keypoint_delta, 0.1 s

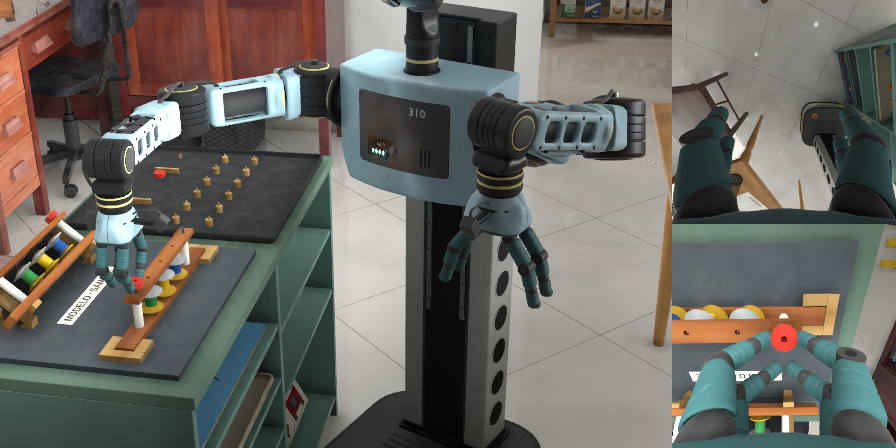R -382 828 1533, 0 100 0, -21 0 -98, 21, tips 18 -19 131, 19 19 131, -19 9 129, -19 -10 128. L 199 671 1217, 0 100 0, -81 0 58, 112, tips 19 66 131, 19 -66 131, -19 -66 131, -19 66 131. Base. Camera 947, -1 43 90, 100 2 0

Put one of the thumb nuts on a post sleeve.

R500500500497500485504500515t500502500i500495499m500501500r500498500 L500500500500500500500500500 B500500500
